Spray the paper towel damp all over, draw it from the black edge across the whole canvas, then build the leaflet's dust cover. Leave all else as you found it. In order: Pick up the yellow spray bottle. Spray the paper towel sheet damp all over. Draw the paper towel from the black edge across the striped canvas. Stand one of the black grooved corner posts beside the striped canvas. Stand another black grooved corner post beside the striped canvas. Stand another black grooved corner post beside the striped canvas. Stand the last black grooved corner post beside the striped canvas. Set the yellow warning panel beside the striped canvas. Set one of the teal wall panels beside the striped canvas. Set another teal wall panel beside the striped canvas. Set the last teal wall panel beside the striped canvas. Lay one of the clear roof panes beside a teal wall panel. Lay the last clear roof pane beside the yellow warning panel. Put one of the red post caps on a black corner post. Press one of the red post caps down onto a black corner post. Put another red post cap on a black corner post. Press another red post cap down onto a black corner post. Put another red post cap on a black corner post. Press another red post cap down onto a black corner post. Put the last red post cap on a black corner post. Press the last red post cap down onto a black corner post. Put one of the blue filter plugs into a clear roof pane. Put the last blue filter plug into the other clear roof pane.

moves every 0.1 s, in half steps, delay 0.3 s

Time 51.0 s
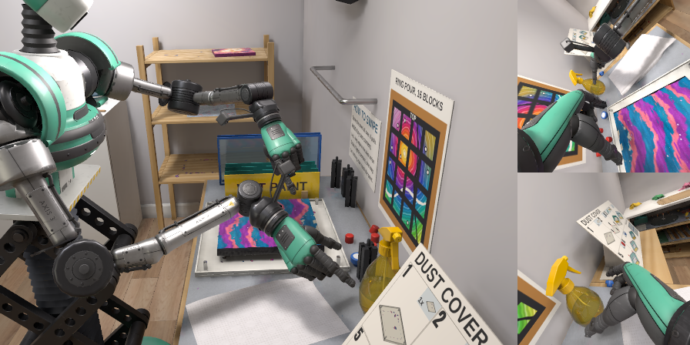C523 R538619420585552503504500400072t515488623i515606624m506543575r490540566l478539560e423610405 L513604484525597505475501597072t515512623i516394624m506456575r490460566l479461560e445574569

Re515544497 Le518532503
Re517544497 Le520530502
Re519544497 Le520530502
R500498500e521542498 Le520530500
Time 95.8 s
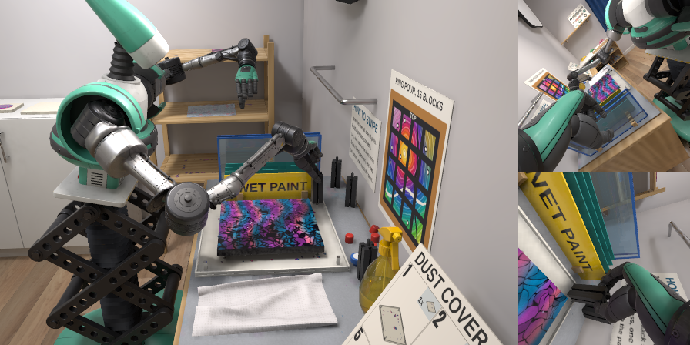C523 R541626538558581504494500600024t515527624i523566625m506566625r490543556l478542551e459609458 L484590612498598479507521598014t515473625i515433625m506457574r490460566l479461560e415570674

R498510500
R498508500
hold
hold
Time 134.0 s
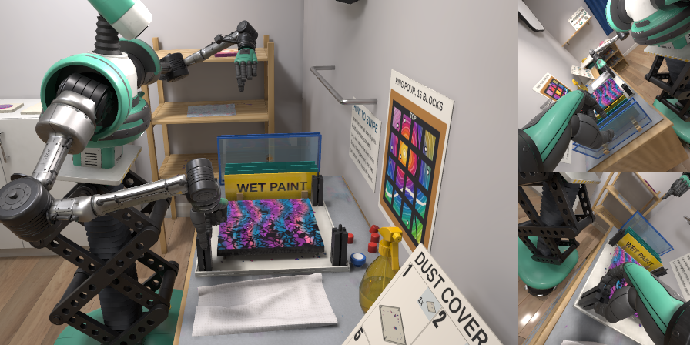C523 R468627459501600502496498600027t515525624i524567625m506567625r490543556l478542551e391592429 L484575613499598479508521598014t515473625i515433625m506457574r490460566l479461560e418566671

Rt500496500i500505500m500504500r500500501
Rt500493500i500507500m500507500r500498503l500500503
Ri500505500r500498506l501498505
Rt500497500m500503500r500499504l501497504
Rl501498504
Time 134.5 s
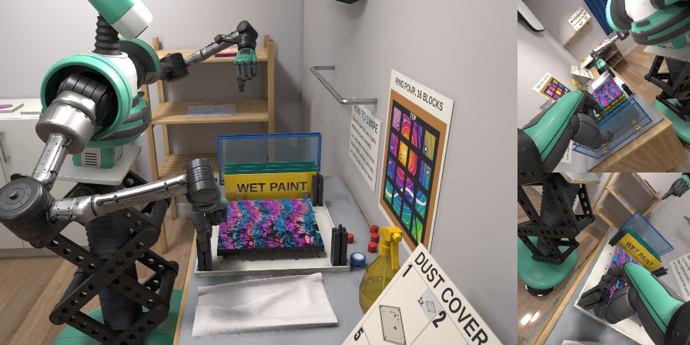C523 R468628459501600502496498600036t515521624i524573625m506572625r490542557l478542552e391592429 L484575612499598479508521598014t515473625i515433625m506457574r490460566l479461560e418566671

Rr500500502l500498503
hold
Rr500500502l500500502
Rr500500502
R500498500r500500502
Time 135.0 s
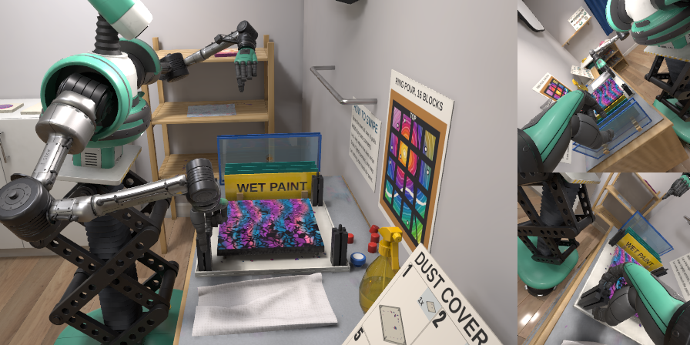C523 R468628459501600502496498600042t515518624i524575625m506575625r490541562l479539558e391592429 L484575612499598479508521598014t515473625i515433625m506457574r490460566l479461560e418566671

R500478500r500500502
R500450500
R500436500
R500436500
R500458500
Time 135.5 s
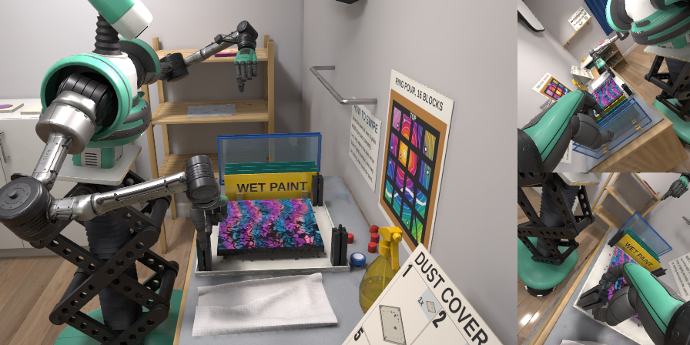C523 R468623459501600502496498600042t515518624i524575625m506575625r490540565l479539559e392592428 L484575612499598479508521598014t515473625i515433625m506457574r490460566l479461560e418566671

hold
R500498500
hold
R498498500
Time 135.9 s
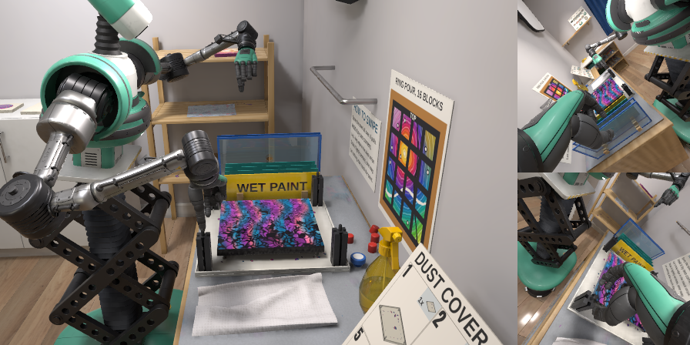C523 R468614459501600502496498600042t515518624i524575625m506575625r490540566l479539559e394590427 L484575613499598479508521598014t515473625i515433625m506457574r490460566l479461560e418566671

R498482500
R500460500
R502452500
R500456500e508476487
R500472500e502476488
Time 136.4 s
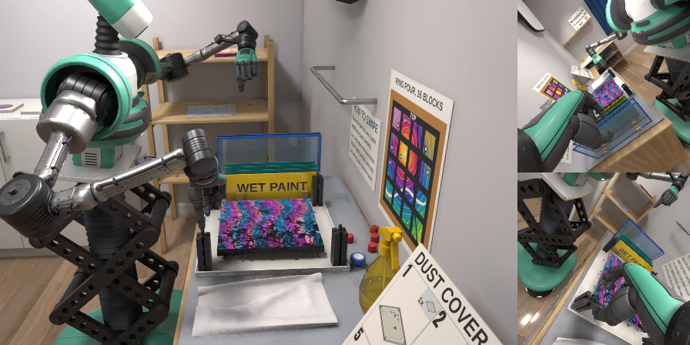C523 R468613459501600502496498600042t515518624i524575625m506575625r490540566l479539559e394590427 L484575612499598479508521598014t515473625i515433625m506457574r490460566l479461560e418566671

hold
R500498500
hold
hold
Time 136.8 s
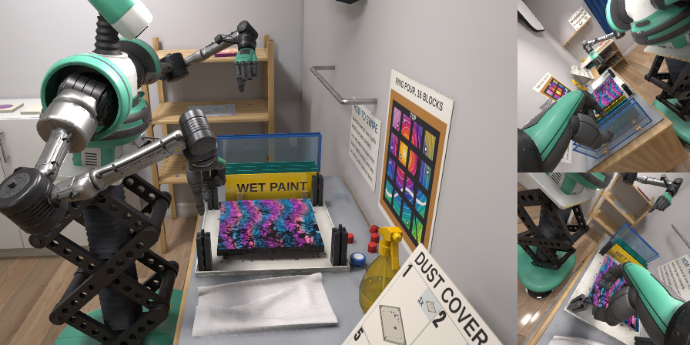C523 R468604459501600502496498600042t515518624i524575625m506575625r490540566l479539559e396585425 L484575613499598479508521598014t515473625i515433625m506457574r490460566l479461560e418566671

B500495500
B499485500
B499473501
B498462501
B498454501
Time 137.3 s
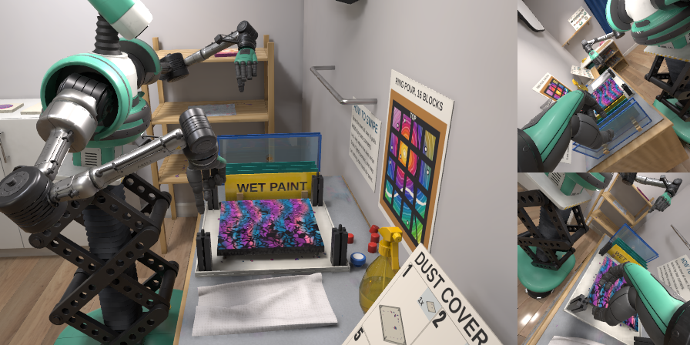C523 R468603458501600501496499600042t515518624i524575625m506575625r490540566l479539559e396585422 L484575612499598479508521597014t515473625i515433625m506457574r490460566l479461560e418566669

B498449501
B498448502
B498450502
B498455502
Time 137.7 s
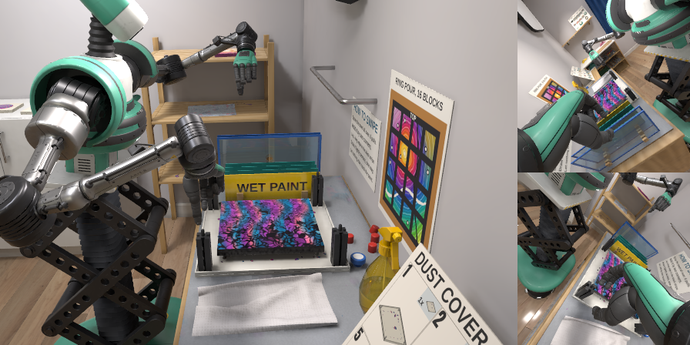C523 R468604441501600502495498600042t515518624i524575625m506575625r490540566l479539559e396585404 L483575595499598479507521598014t515473625i515433625m506457574r490460566l479461560e418566651

B498463501
B498473501
B499486500
hold
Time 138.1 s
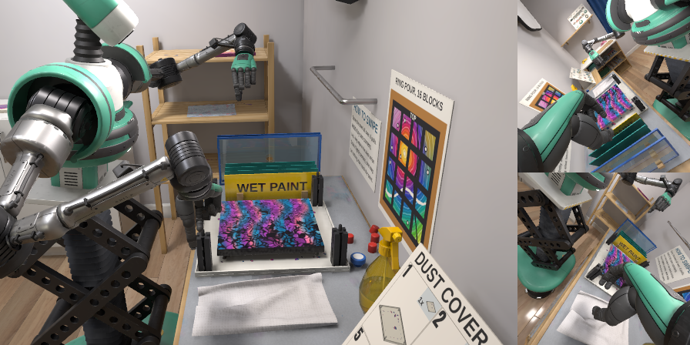C523 R469604423501600502495498600042t515518624i524575625m506575625r490540566l479539559e396585389 L483575577499598480507520598014t515473625i515433625m506457574r490460566l479461560e417566635

hold
hold
hold
hold
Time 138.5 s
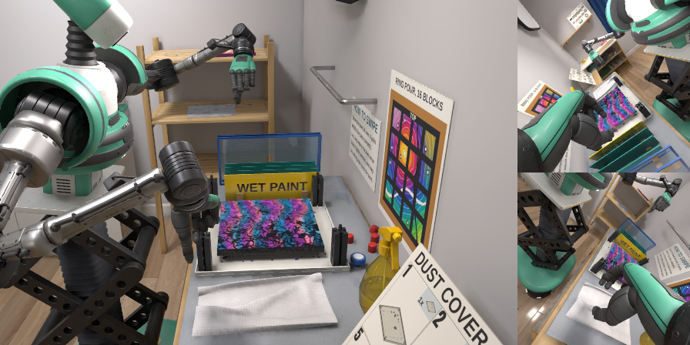C523 R468604415501600502495498600042t515518624i524575625m506575625r490540566l479539559e396585381 L483574569499598480507520598014t515473625i515433625m506457574r490460566l479461560e417566628

hold
hold
hold
hold
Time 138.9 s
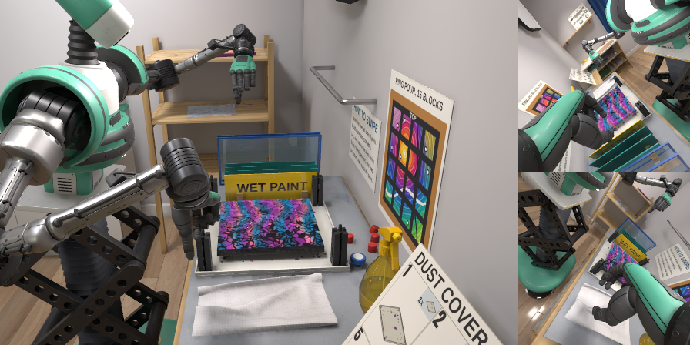C523 R468604416501600502495498600042t515518624i524575625m506575625r490540566l479539559e396585381 L483575570499598479507521598014t515473625i515433625m506457574r490460566l479461560e417566628

hold
L500500498
R500512500e508532510 L500512498e509528496
R502530500e517568519 L502530500500500502500e518562491
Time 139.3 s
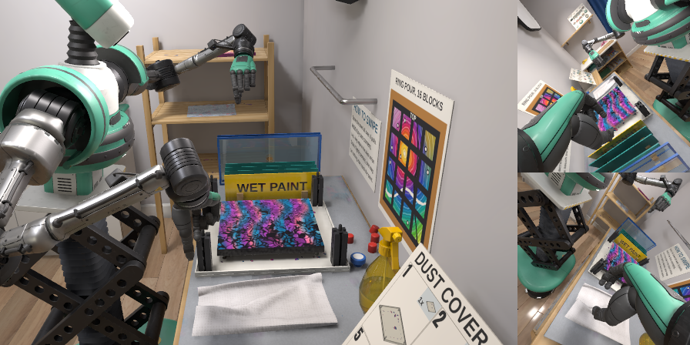C523 R468604416501600502495498600042t515518624i524575625m506575625r490540566l479539559e396585381 L483575570499598479507521598014t515473625i515433625m506457574r490460566l479461560e417566628

R502546502500500502500e522590524 L502548500e522586490
R504552501e520590524 L504552499e522590490
R502550500e516584521 L500552498e521588488
R498540500e515574517 L498540498e523582488
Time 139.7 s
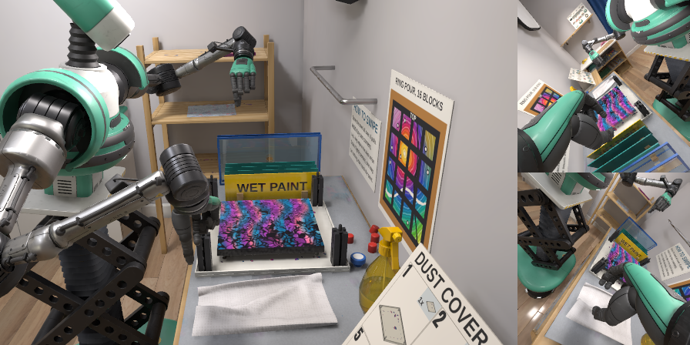C523 R468608416501600502495498600042t515518624i524575625m506575625r490540566l479539559e399597385 L483579570498598479506521598014t515473625i515433625m506457574r490460566l479461560e419577627

R496526499500500498500e518564511 L494524499500502500500e528572489
R498508500e515540509 L496506499500502498500e525548488
Le512520492
L498494500
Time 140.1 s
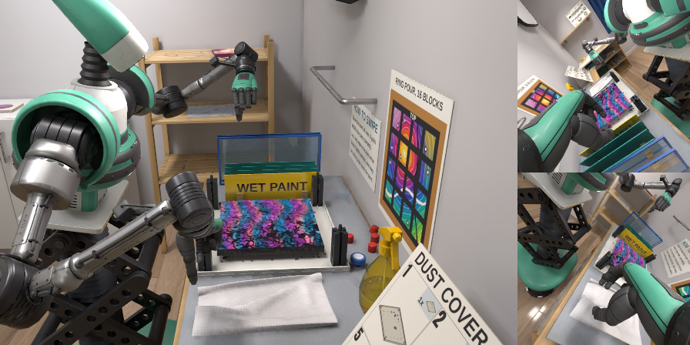C523 R468618416500600502495498600042t515518624i524575625m506575625r490540566l479539559e402613388 L483589570498598479506521598014t515473625i515433625m506457574r490460566l479461560e424594624

hold
hold
Ri500501500
Rt500496501i499506502m499495497
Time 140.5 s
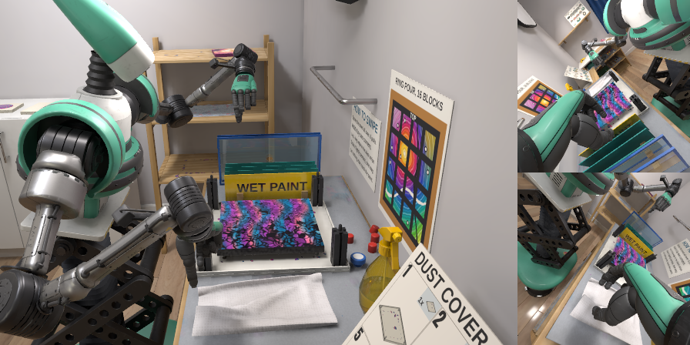C523 R469618416501600502495498600042t515518624i524575625m506575625r490540566l479539559e403614389 L483589570499598479507521598014t515473625i515433625m506457574r490460566l479461560e425596623

Rt500487502i496516502m499479485
Rt501477500i495524500m499473469
Rt501475498i494523497m500476457
Ri495514496m501488469
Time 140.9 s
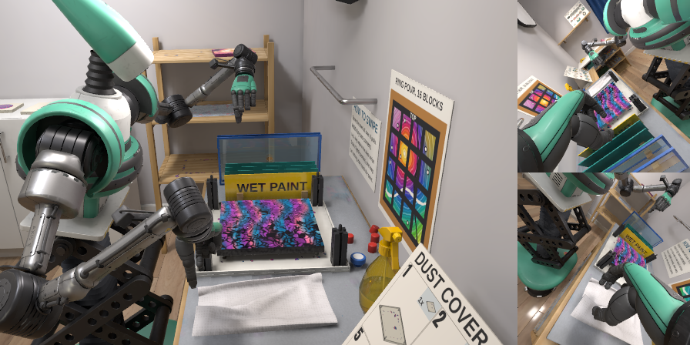C523 R468619416501600502495498600045t514516625i523579627m506572623r490540566l479539559e403614389 L483590570499598479507521598014t515473625i515433625m506457574r490460566l479461560e425596623

Rm501497482
Rm501500493
hold
hold
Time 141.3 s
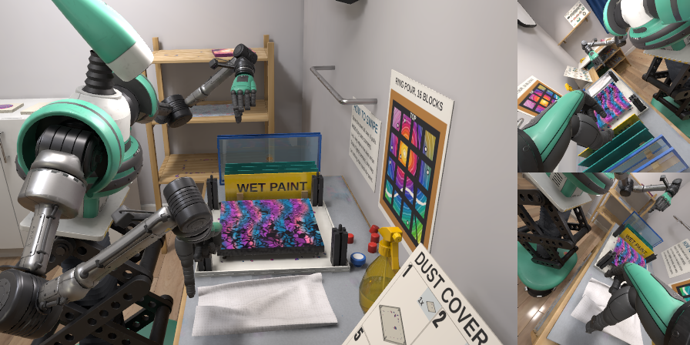C523 R468619416501600502495498600068t515491624i517604625m506544581r490540566l479539559e403614389 L483589570499598479507521598014t515473625i515433625m506457574r490460566l479461560e425596623

hold
R525490521499500496500t500506501i500492502e508470479
R551480542498498489500t500512501i500486502e518434459
R574476560499498486500t500515501i500483501e535414452
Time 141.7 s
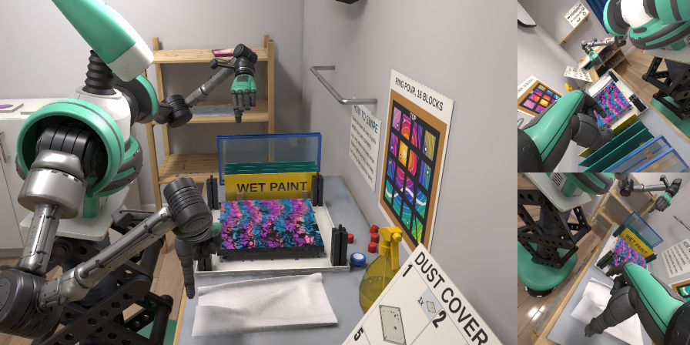C523 R468619416501600502495498600071t515488623i515606624m507544574r490540566l479539559e403614389 L483589570499598479507521598014t515473625i515433625m506457574r490460566l479461560e425596623

R587480571499498482500t500513500i500487500e555426465
R585488570499498482500t499512500i499488500e561438479
R576492563499498482500t499513500i499487500
R569496555501500484500t500513500i500488500
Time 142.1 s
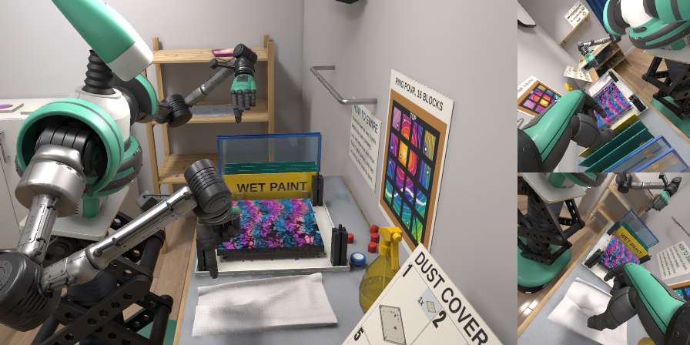C523 R482615428509600500493501600047t516503624i515588625m507544574r490540566l479539559e411599381 L483590570499598479507521598014t515473625i515433625m506457574r490460566l479461560e425596623

R567498553501500484500t500511500i500490500
R567498553501500484500t500509500i500495500
R571498558499498484500t501504499i501493499
R581500568499498484500t500498500i500499500
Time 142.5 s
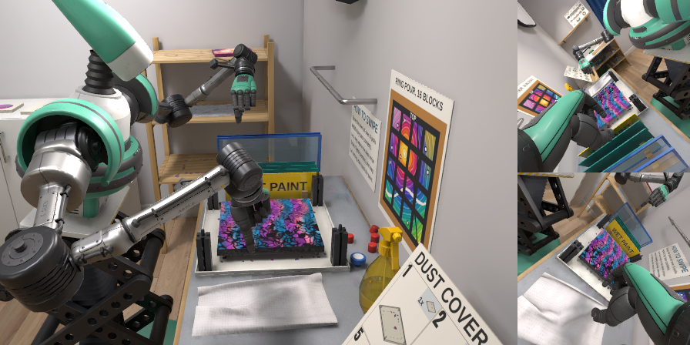C523 R496614438519598499493502600027t515517624i515574625m507544574r490540566l479539559e420590379 L483589570499598479507521598014t515473625i515433625m506457574r490460566l479461560e425596623

R592500576499498482500t501500500i500499500
R595500581498498479500t501519496i502483496m500500498r500500499l500500499
R597498581498498477500t500503500i499500500m499500500r500500501l501500500
R597498581498498477500i499504501
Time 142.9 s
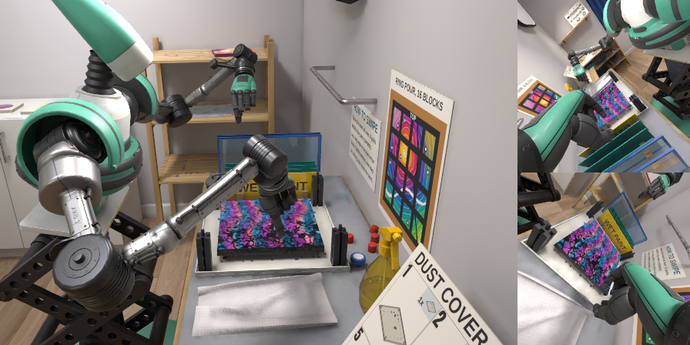C523 R515614452530595499492504600021t515521624i515570625m507544574r490540566l479539559e441600391 L483589570499598479507521598014t515473625i515433625m506457574r490460566l479461560e425596623

R597500581498498477500m500500501r500500501l500500501
R597500581498498477500
R595502581498498479500
R595510579498498479500
